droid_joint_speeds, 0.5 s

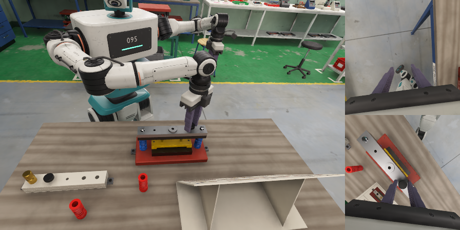R joints 93 3 -86 68 -88 95 -121, 505 23 155, 0 0 -100, -11 99 0, 37. L joints 127 102 -107 130 -83 109 -95, 270 420 179, 0 0 -100, 81 -58 0, 60. Torso joints 392. Base. Camera 804 -397 643, -53 54 -66, 67 74 7

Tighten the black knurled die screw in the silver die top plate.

[0.00, 0.00, 0.01, 0.00, 0.00, 0.00, -0.75, 0.82, 0.00, 0.00, 0.00, 0.00, 0.00, 0.00, 0.00, 0.53, 0.000, 0.000, 0.000, 0.000]
